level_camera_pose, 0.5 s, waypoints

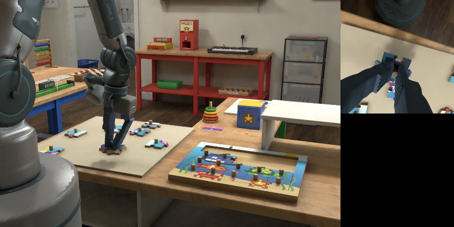R -173 395 1097, -14 99 6, -91 -15 39, 9. Base. Camera 461, 0 27 96, 100 0 0
R457599524486599506409485539009 B500500500

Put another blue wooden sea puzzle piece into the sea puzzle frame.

R508598521485599506410484540000
